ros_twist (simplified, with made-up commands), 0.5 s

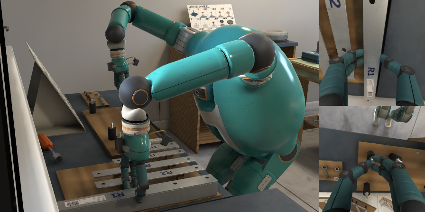R 390 -202 71, -9 8 -99, -17 98 9, 0, tips 0 -7 145, 12 9 147, -12 4 145. L 571 483 43, 0 -4 -100, 1 100 -4, 33, tips 0 25 145, 12 -24 146, -12 -24 146. Base. Camera 830 1262 504, -36 -88 -30, -93 37 1

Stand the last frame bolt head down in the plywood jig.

right_twist: {linear: {x: 0.000, y: 0.000, z: -0.013}, angular: {x: 0.00, y: 0.00, z: 0.00}}
right_gripper: {position: 0.000}
right_thumb: {thumb_x: 0.000, thumb_y: 0.000, thumb_z: 0.000}
right_index: {index_x: 0.000, index_y: 0.000, index_z: 0.000}
right_middle: {middle_x: 0.000, middle_y: 0.000, middle_z: 0.000}
left_twist: {linear: {x: 0.000, y: 0.000, z: 0.000}, angular: {x: 0.00, y: 0.00, z: 0.00}}
left_gripper: {position: 0.018}
left_thumb: {thumb_x: 0.000, thumb_y: 0.000, thumb_z: 0.000}
left_index: {index_x: 0.000, index_y: 0.000, index_z: 0.000}
left_middle: {middle_x: 0.000, middle_y: 0.000, middle_z: 0.000}
cmd_vel: {linear: {x: 0.000, y: 0.000}, angular: {z: 0.000}}
